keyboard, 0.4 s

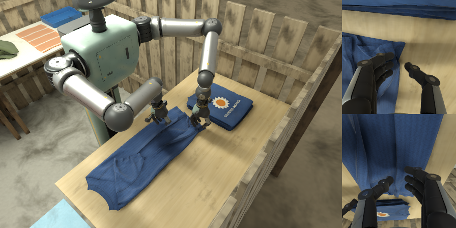R -62 974 878, 13 98 17, -77 -1 64, 24, tips 0 -21 145, 23 20 146, 0 20 146, -23 20 146. L 142 991 869, 1 100 0, 77 0 -64, 24, tips 0 22 145, 23 -20 146, 0 -20 147, -23 -20 147. Base. Camera 1056, -1 72 69, 100 2 0

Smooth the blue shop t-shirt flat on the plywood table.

R> d30 f6 w63 i1 l1
